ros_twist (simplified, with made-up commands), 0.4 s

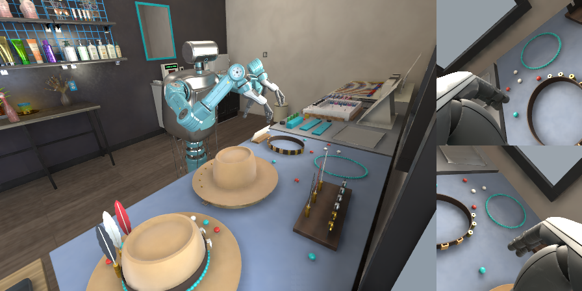R 577 -242 1028, -11 9 -99, 99 13 -10, 96, tips 15 -10 124, 21 102 126, 4 103 125. L 569 11 1031, -1 0 -100, -100 0 1, 96, tips 15 12 123, 21 -106 124, 4 -106 125. Base. Camera 871 -1086 1320, -47 77 -44, 87 49 -6

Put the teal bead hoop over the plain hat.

right_twist: {linear: {x: 0.032, y: -0.006, z: 0.030}, angular: {x: 0.00, y: -0.01, z: -0.02}}
right_gripper: {position: 0.096}
right_thumb: {thumb_x: 0.000, thumb_y: 0.000, thumb_z: 0.000}
right_index: {index_x: 0.000, index_y: 0.000, index_z: 0.000}
right_middle: {middle_x: 0.000, middle_y: 0.000, middle_z: 0.000}
left_twist: {linear: {x: 0.000, y: 0.000, z: 0.000}, angular: {x: 0.00, y: 0.00, z: 0.00}}
left_gripper: {position: 0.096}
left_thumb: {thumb_x: 0.000, thumb_y: 0.000, thumb_z: 0.000}
left_index: {index_x: 0.000, index_y: 0.000, index_z: 0.000}
left_middle: {middle_x: 0.000, middle_y: 0.000, middle_z: 0.000}
cmd_vel: {linear: {x: 0.000, y: 0.000}, angular: {z: 0.000}}
